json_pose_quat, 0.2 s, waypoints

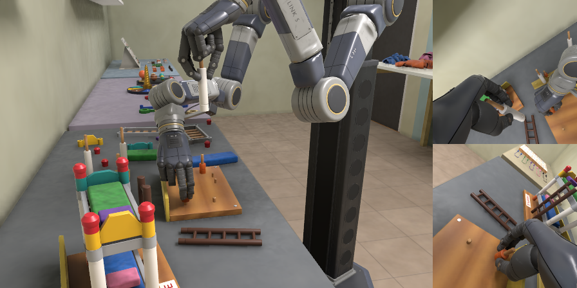R 535 76 49, -4 5 -100, 42 91 3, 11, tips 16 33 124, 23 58 126, 6 59 125, -11 43 56, -22 42 51. L 522 139 325, 0 1 -100, -95 31 0, 9, tips 14 -35 124, 23 -59 125, 5 -60 125, -10 -43 56, -22 -42 50. Base. Camera 929 761 426, -55 -78 -32, -82 58 -1
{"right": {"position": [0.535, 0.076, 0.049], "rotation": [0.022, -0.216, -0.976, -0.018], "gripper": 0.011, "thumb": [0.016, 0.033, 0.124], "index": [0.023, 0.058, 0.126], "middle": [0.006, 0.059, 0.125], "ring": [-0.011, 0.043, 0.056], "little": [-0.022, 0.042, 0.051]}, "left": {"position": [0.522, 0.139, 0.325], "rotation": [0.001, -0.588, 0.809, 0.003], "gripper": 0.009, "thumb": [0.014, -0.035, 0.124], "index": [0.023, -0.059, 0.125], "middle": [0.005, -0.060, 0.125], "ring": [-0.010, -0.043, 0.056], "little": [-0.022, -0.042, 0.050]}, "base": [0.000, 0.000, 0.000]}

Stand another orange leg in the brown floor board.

{"right": {"position": [0.534, 0.076, 0.041], "gripper": 0.000, "thumb": [0.016, 0.041, 0.121], "index": [0.022, 0.054, 0.124], "middle": [0.006, 0.055, 0.123], "ring": [-0.011, 0.043, 0.055], "little": [-0.022, 0.042, 0.050]}, "left": {"rotation": [0.002, -0.587, 0.809, 0.003], "gripper": 0.000, "thumb": [0.016, -0.052, 0.118], "index": [0.022, -0.048, 0.122], "middle": [0.005, -0.051, 0.121], "ring": [-0.010, -0.042, 0.056]}}
